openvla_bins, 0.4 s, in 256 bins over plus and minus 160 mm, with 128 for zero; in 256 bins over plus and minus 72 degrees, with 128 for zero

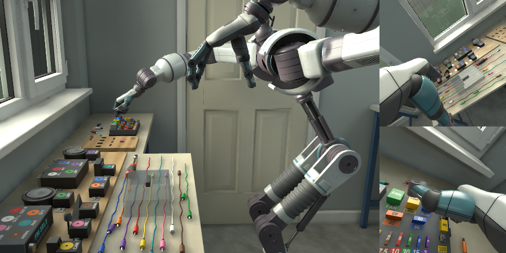R -344 -40 1937, -3 97 24, -96 -9 25, 0, tips 116 60 78, 26 82 138, 9 54 93. L 84 -114 921, 0 97 25, 100 0 -1, 119, tips 22 14 152, 30 -130 154, 6 -130 154. Base. Camera 487, 0 -97 -25

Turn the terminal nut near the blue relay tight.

126 130 121 128 206 147 0 128 128 128 128 128 128 128 128 128 128 128 128 128 128 128 255 128 128 128 128 128 128 128 128 128 128 128 128
